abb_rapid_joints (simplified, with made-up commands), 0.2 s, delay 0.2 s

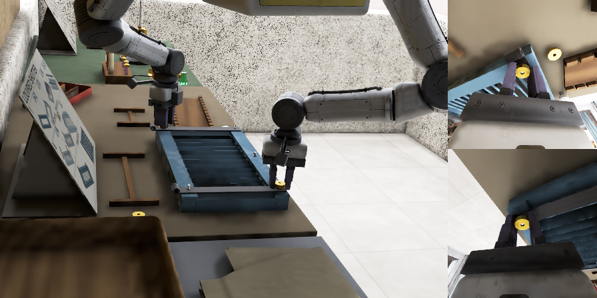R joints -44 11 -42 118 -21 -78 76, 18 -66 862, 0 0 -100, 54 84 0, 24. L joints 51 8 -94 66 57 -68 -81, 476 -1 867, 0 0 -100, 54 -84 0, 24. Torso joints 558. Base. Camera -943 767 1412, 77 -53 -36, -54 -84 9
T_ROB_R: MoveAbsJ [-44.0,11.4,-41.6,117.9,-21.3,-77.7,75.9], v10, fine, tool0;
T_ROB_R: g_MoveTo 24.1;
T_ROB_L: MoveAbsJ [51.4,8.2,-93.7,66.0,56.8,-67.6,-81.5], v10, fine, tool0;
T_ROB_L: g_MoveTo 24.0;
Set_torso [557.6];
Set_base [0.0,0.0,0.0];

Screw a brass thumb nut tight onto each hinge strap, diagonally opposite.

T_ROB_R: MoveAbsJ [-45.5,9.6,-39.5,118.0,-22.1,-76.7,81.2], v50, fine, tool0;
T_ROB_R: g_MoveTo 0.4;
T_ROB_L: MoveAbsJ [52.1,8.2,-95.0,66.1,57.6,-67.0,-89.3], v30, fine, tool0;
T_ROB_L: g_MoveTo 0.3;
Set_base [0.2,0.0,0.0];
